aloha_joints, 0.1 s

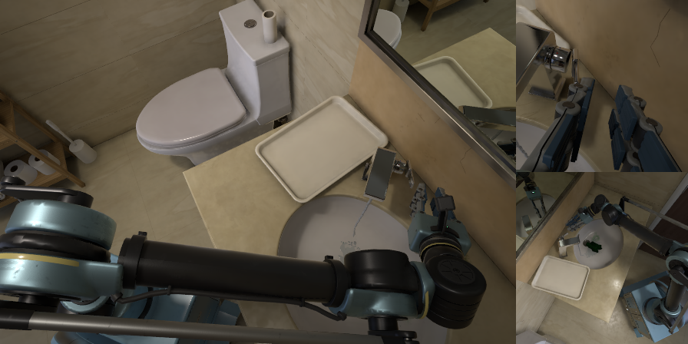R joints 74 28 111 57 76 99, 672 -719 956, 84 -1 -55, -1 -100 0, 25. Camera 336 -518 1603, 41 24 -88, 32 -94 -11
[1.298, 0.486, 1.942, 0.988, 1.334, 1.722, 0.21]

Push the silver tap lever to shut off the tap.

[1.274, 0.507, 1.958, 0.984, 1.314, 1.736, 0.00]
